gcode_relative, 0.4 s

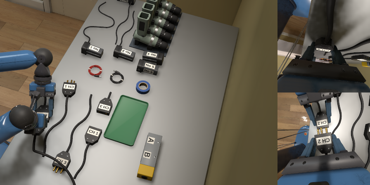R 298 -140 85, 25 37 -89, 83 -56 -1, 54. L 347 -67 21, -36 -53 -77, 84 -55 -1, 55. Camera 146 -894 1273, 38 46 -80, 83 -55 8

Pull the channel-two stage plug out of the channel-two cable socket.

T1 G91 G1 X0.0 Y0.0 Z0.0 A0.0 B0.0 C0.0 S44.0
T2 G91 G1 X0.2 Y-0.1 Z-0.7 A0.0 B0.0 C-0.5 S69.7
